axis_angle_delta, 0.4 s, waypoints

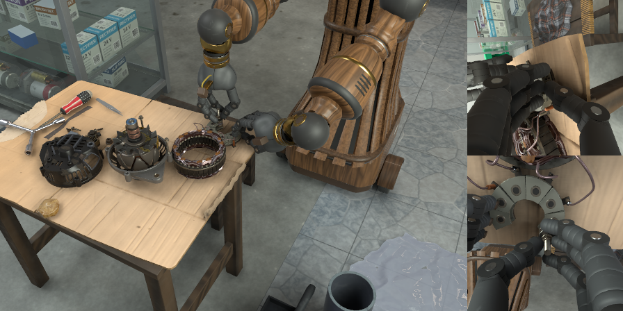R 493 -195 545, 0 0 -100, 20 -98 0, 8, tips 0 -11 144, 23 4 145, 0 15 147, -23 2 144. L 513 -111 526, -29 -79 -54, 20 50 -84, 0, tips 0 7 144, 23 -4 146, 0 -7 147, -23 -8 147. Camera 1271 287 1242, -64 -37 -68, -48 88 -2

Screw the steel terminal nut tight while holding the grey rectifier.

right position: 0.1 -0.1 0.0; rotation: 0.00 0.00 -1.00 46.7; gripper: 0.0; thumb: 0.0 0.7 -0.3; index: 0.0 0.0 0.0; middle: 0.0 -0.7 -0.3; ring: 0.0 0.0 0.0
left position: 0.0 0.0 -0.1; rotation: 0.64 0.76 0.07 0.9; thumb: 0.0 -0.2 0.0; index: 0.0 0.1 0.0; middle: 0.0 0.5 -0.2; ring: 0.0 0.4 -0.2
